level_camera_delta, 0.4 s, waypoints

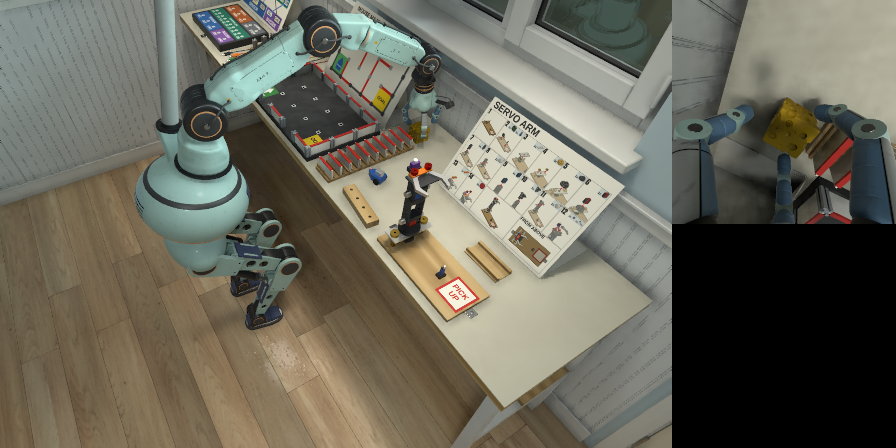R 308 932 1270, 12 99 7, -88 14 -46, 78, tips 0 -47 146, 40 23 147, -40 23 146. Base. Camera 1734, 1 75 66, 100 -2 0

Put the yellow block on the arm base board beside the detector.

R500510500500500500500t500500500i500500500m500501500 B500500500
